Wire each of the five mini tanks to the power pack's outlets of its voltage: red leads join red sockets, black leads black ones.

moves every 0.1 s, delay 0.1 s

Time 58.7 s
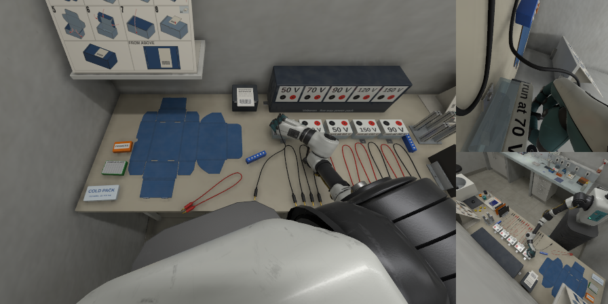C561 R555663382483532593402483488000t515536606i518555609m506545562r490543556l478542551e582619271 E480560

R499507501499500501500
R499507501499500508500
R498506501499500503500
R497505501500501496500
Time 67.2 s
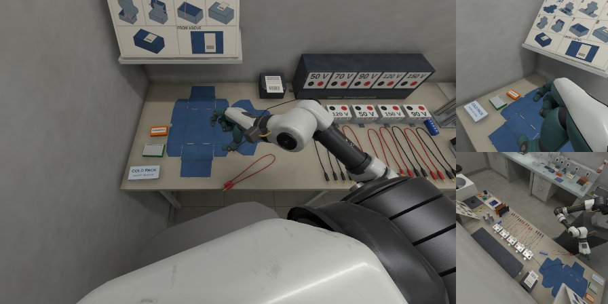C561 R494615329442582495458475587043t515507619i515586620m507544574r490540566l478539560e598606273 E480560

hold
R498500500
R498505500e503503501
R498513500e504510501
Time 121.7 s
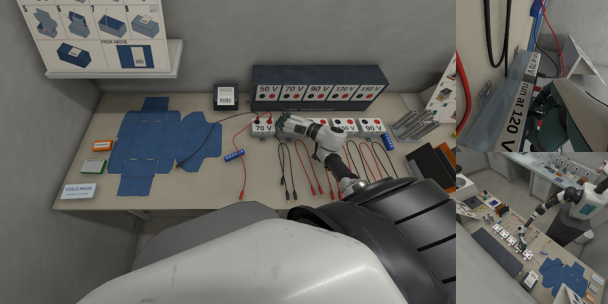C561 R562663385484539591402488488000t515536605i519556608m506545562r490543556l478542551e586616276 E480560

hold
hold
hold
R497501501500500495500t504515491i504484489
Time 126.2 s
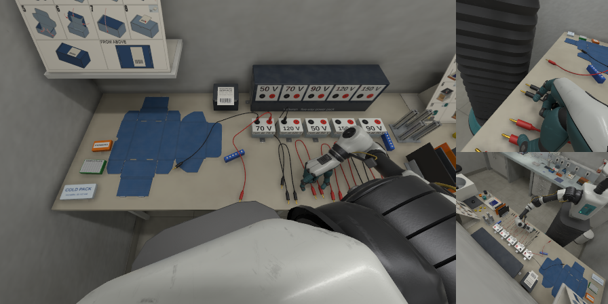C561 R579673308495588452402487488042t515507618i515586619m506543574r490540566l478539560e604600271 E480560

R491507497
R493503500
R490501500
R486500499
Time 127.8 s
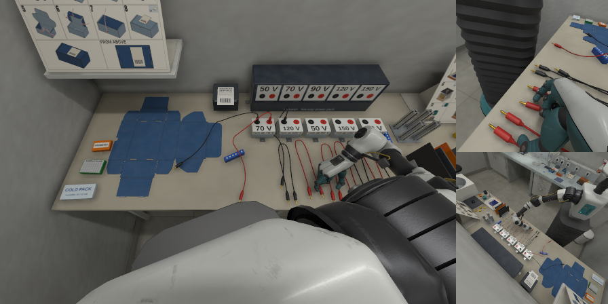C561 R596676309506588453401500487042t515507618i515586619m506543574r490540566l478539560e605597273 E480560

R503501501
R505499500
R505499500
hold
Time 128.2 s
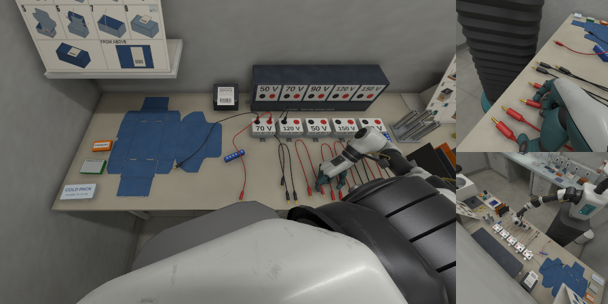C561 R598677310506588453401500487042t516508618i515586619m506543574r490540566l478539560e605598274 E480560

R501499500
Rt499498500
Rt498498500
hold
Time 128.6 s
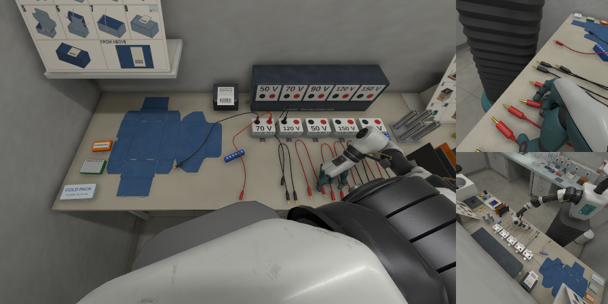C561 R598677310506588453401500487042t516508618i515586619m506543574r490540566l478539560e605598274 E480560

hold
hold
hold
Ri499500500
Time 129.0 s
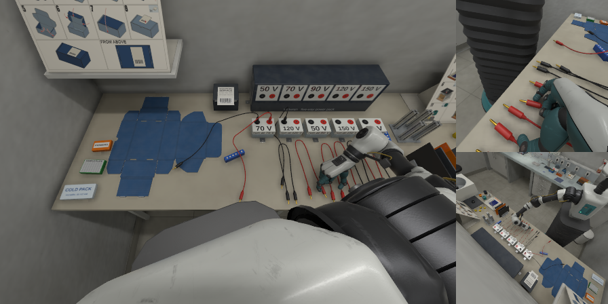C561 R598677310506588453401500487042t515507618i515586619m506543574r490540566l478539560e605598274 E480560

hold
R498498500
R495492502500498500500t498498500
R491485504500496500500
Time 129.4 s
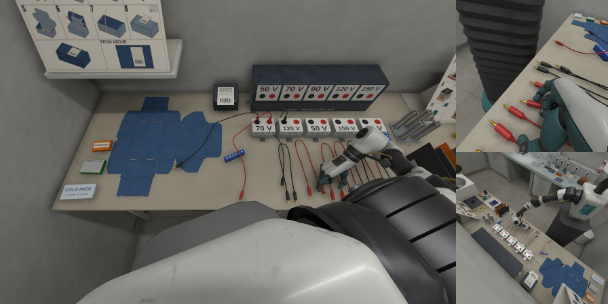C561 R598677310506588453401500487043t515507618i514586619m506543574r490540566l478539560e605598274 E480560

R483485508500495500500t499500500i501500500
R476490510500496500500t501501500
R479496509
R489498505
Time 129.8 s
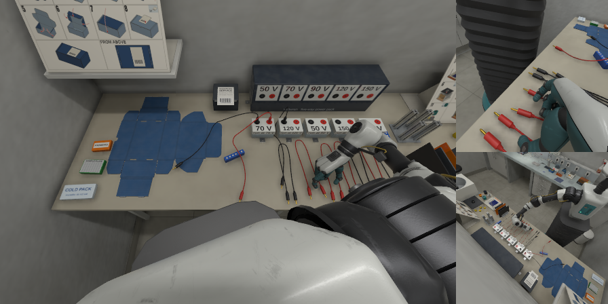C561 R591673313509588454402500481043t514507618i515586619m506543574r490540566l478539560e604598275 E480560

hold
hold
hold
hold
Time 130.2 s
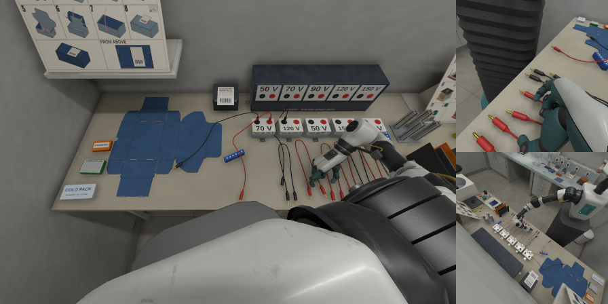C561 R591673313509588454402500481043t515507618i515586619m506543574r490540566l478539560e604598276 E480560

hold
R498499499
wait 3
Rt501507493i501489488
Rt502512488i501488488
Rt501511490i501490491
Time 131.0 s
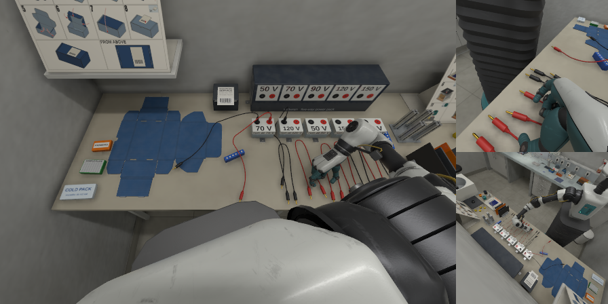C561 R591673313509588454402500481034t515512614i516578613m506543574r490540566l478539560e604598275 E480560

Rt501509494i501492498
Rt501510498i500495500
Rt501509499i500495500
Rt500504500i500498499
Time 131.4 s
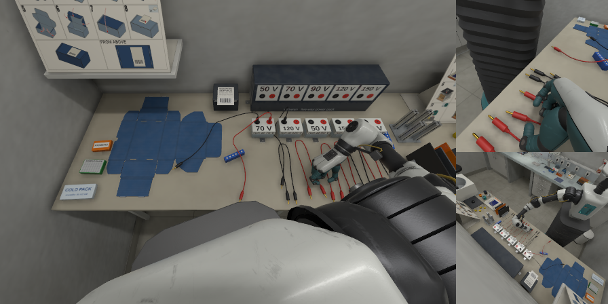C561 R591673313509588454402500481015t517526606i517569608m506543574r490540566l478539560e604598275 E480560

Rt500505497i502488495m500500498r500501498l501500498
Rt500499500i500497500m500500501r500501500l501500500
Rt501500501m500500501
Rt501508498i501493498m500500499r500500499l500500499
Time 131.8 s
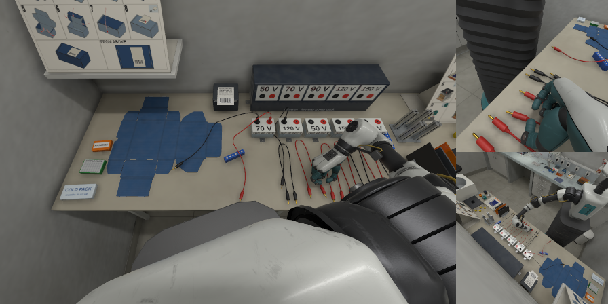C561 R591673313509588454402500481009t517529605i518563606m506543574r490541565l479539559e604598275 E480560

Rt501500501i500502501m500501500r500499500l500500501
Rt500498501m500500501l500500501
Rr500500501l500500501
hold
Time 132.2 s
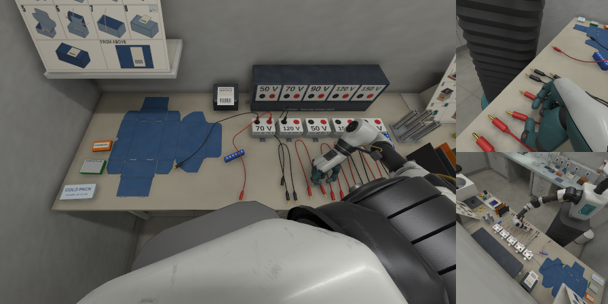C561 R591673313509588454402500481010t518529606i518565608m506543574r490540566l479539560e604598275 E480560

hold
R500504492500499500500
R502510485500498500500
R502514483
R501514488
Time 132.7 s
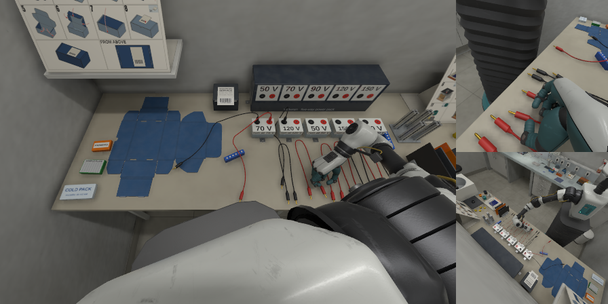C561 R591676310509588454402500480011t518529607i518565608m506543575r490540566l479539560e604599273 E480560

R500512494
R499509498
hold
hold
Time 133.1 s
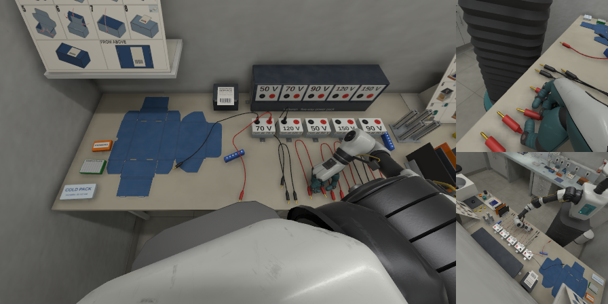C561 R592680308509588454402500480011t518529606i518565608m506543575r490540566l479539560e602601273 E480560

hold
Rt499505500i500495500
hold
Ri500495500
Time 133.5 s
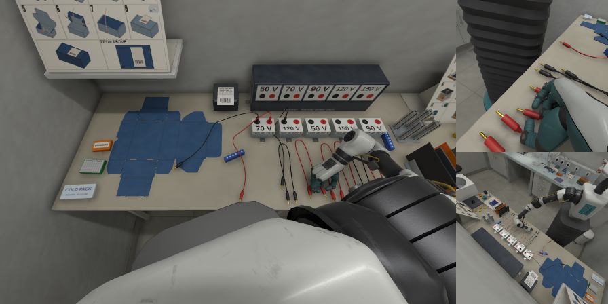C561 R592680308510588454402500480008t518530606i518563608m506543575r490540566l479539560e603601273 E480560

Ri500495500
Rt499502500i500495500
Rt499498500i500495500
Rt499498500i500499500
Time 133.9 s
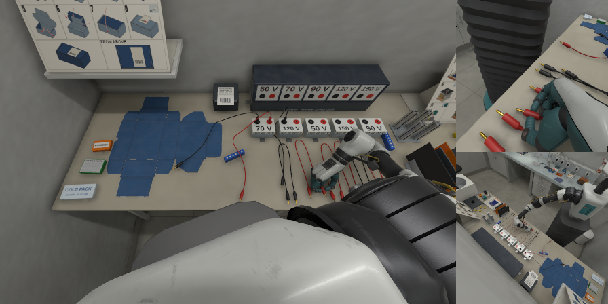C561 R592680308510588454402500480002t518533606i518557608m506543575r490540566l479539560e603601273 E480560

Rt500511494i502489494m500500498r500500499l500500499
R500500500t503524486i505480485m500500497r500500497l501500497
Rt504530479i506475478m500500497
Rt504529479m500500497r500500497l501500497
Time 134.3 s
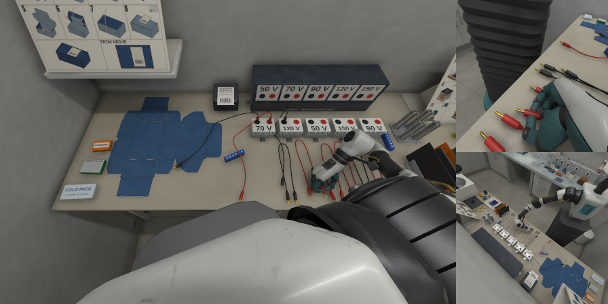C561 R592681308509588454402500480000t518535605i519555607m506543572r491540564l479539557e602601273 E480560

Rt504529479i507474478m500500497r500500497l501500497
Rt504529478i507473477m500500497
Rm500500497r500500497l500500498
hold
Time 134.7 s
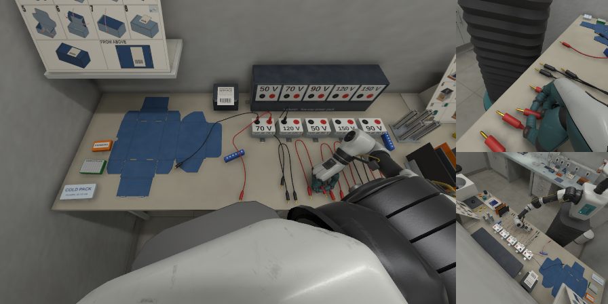C561 R592680308509588454402500480000t518536606i519556607m507543569r491540561l480539555e602601273 E480560

R498498500501498500500t504529477i507472476m500500497r499500497l500500498
R496490503505491501500
R492479508511483503500t505529477m500500497r500501498l500501498
R483469518521477508500t505528478i507472477m500501498
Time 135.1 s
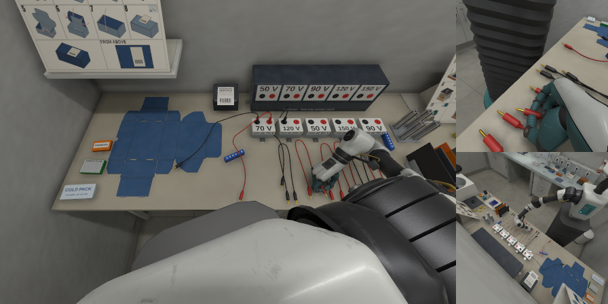C561 R591679309511590458404500473000t518537606i519556608m507543565r490540558l479539553e603600273 E480560

R473465528529475514500t504525482i506474481m500501498r500501499l500501499
R466465538533478520500t504526480i506474479r499501499l500501499
R463466545535483523500t505528477i507472476m500501499
R465468550535489524500t505529476i507471474r500502499l500501500
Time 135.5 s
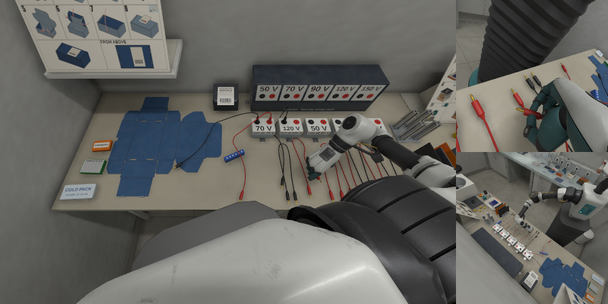C561 R581667322501600496416499446000t518537606i519556608m507544563r490541556l478541551e611589272 E480560

R469469553536494523500l500501500
R475469556536499520500
R482469560536504518500
R490470562535510516500
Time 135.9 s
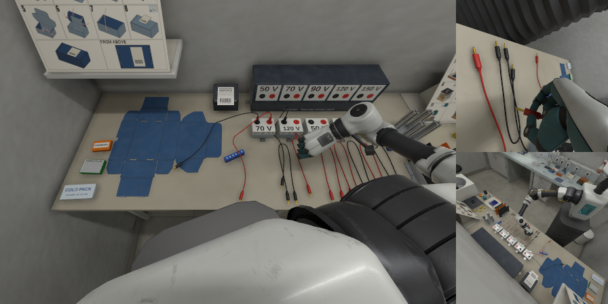C561 R569654346471585544420504440000t518538606i519557608m507545563r490543556l478542551e615580273 E480560

R497473564535516516500
R507478564534522515500
R515484562531527514500
R518495552523528513500
